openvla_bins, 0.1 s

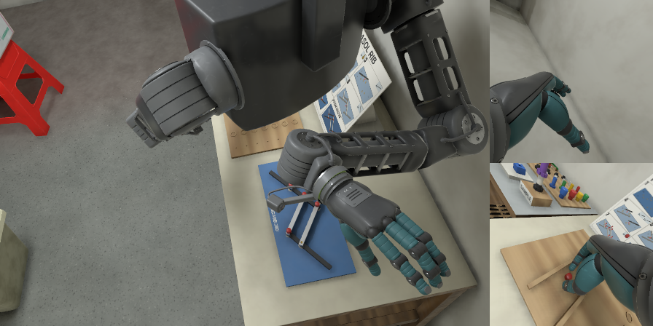R -9 -248 1424, 11 56 82, 77 -57 29, 13, tips 15 27 125, 15 66 125, 7 43 74, -10 40 66. L 207 152 531, 53 85 1, -21 12 97, 96, tips 15 12 123, 21 -106 124, 4 -106 125, -13 -107 122. Base. Camera 1048, -11 -56 -82

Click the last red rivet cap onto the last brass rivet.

128 128 128 128 128 128 21 128 133 128 128 125 129 128 128 128 128 128 128 128 128 128 128 128 128 255 128 128 128 128 128 128 128 128 128 128 128 128 128 128 128
